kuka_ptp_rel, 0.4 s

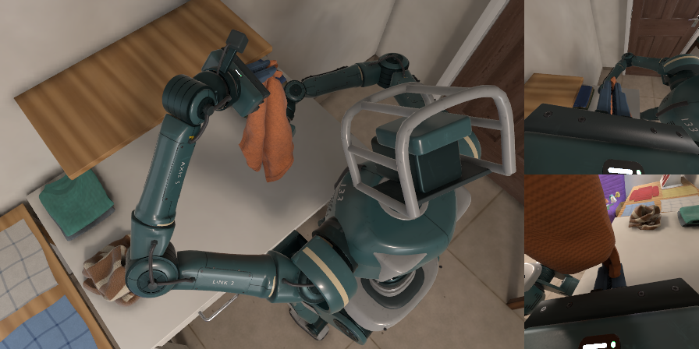R joints 72 34 -82 102 138 -46 -70, 379 67 951, -30 90 -32, 95 32 0, 4. L joints 121 47 -64 97 -42 70 -27, 357 66 1331, 13 -88 -46, -97 -1 -26, 5. Torso joints 323. Base. Camera 4 403 1891, 32 -30 -90, -67 -74 1

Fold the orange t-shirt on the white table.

R: PTP_REL {A1 2.29, A2 3.95, A3 -1.51, A4 2.59, A5 2.19, A6 0.63, A7 6.58}
R: GRIP(6.0)
L: PTP_REL {A1 -0.85, A2 2.34, A3 1.00, A4 -0.07, A5 1.07, A6 1.99, A7 -1.48}
L: GRIP(6.8)
